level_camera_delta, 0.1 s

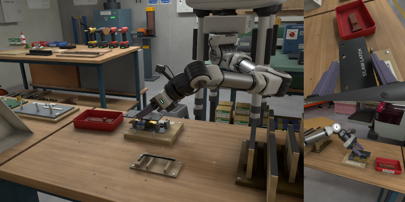R -37 325 813, -73 61 29, 37 0 93, 59. Base. Camera 404, -1 33 94, 100 4 0

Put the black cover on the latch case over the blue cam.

R521501505500501500490 B500500500
